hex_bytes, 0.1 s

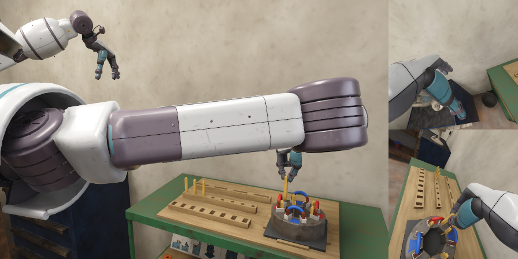R 336 375 910, -4 100 5, -52 -7 85, 0, tips 22 46 153, 24 71 155, 9 56 78. L -414 -11 1265, 0 100 0, -30 0 -95, 119, tips 21 14 152, 30 -130 154, 6 -130 154. Base. Camera 582, -1 20 98, 100 3 0

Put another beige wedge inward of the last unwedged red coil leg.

7F77FD8477D27FF7F6FEB800800800800800800800800800800800800800800800000800800800800800800800800800800800800
